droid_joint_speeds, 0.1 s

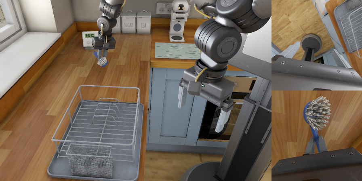R joints -37 128 -38 98 -8 6 -137, 332 -731 84, 10 -23 -97, 95 -26 17, 15. L joints 134 -13 -130 99 -34 35 -155, 456 -39 229, 0 0 -100, 0 -100 0, 110. Torso joints 829. Camera 863 176 613, -53 -62 -58, -76 65 0

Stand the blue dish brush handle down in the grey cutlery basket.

[0.79, -0.03, -0.47, 0.18, 0.33, 0.15, 0.11, 1.00, 0.00, 0.02, -0.01, 0.01, 0.01, -0.01, -0.01, 0.00, 0.000]
